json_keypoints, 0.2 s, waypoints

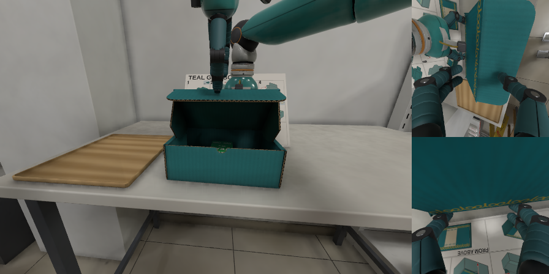R 640 -45 77, 5 1 -100, 13 99 2, 100, tips 0 -59 146, 12 58 146, -12 58 147. L 511 13 217, 37 0 -93, -93 1 -37, 64, tips 0 41 145, 12 -40 146, -12 -41 146. Base. Head 5 18. Camera 196 8 193, 95 9 -30, 9 -100 0
{"right": {"points": [634.2, -46.0, 196.7, 632.7, -104.1, 75.8, 648.0, 14.9, 78.0], "thumb": [0.0, -59.3, 145.7], "index": [11.5, 57.9, 146.3], "middle": [-11.5, 57.8, 146.7]}, "left": {"points": [466.6, 13.3, 328.8, 471.6, 13.6, 201.8, 549.5, 12.4, 232.4], "thumb": [0.0, 40.6, 145.2], "index": [11.5, -39.9, 146.4], "middle": [-11.5, -40.6, 146.4]}, "base": [0.0, 0.0, 0.000], "head": [0.091, 0.308]}

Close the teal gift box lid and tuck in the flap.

{"right": {"points": [634.4, -45.1, 196.7, 633.0, -103.5, 75.8, 648.3, 16.1, 78.0], "thumb": [0.0, -59.3, 145.8], "index": [11.5, 58.3, 146.8], "middle": [-11.5, 58.0, 146.1]}, "left": {"points": [479.3, 13.4, 303.0, 469.6, 13.6, 176.1, 551.6, 12.5, 198.2], "thumb": [0.0, 40.8, 145.2], "index": [11.5, -40.0, 146.1], "middle": [-11.5, -40.8, 146.6]}, "base": [0.0, 0.4, 0.000]}
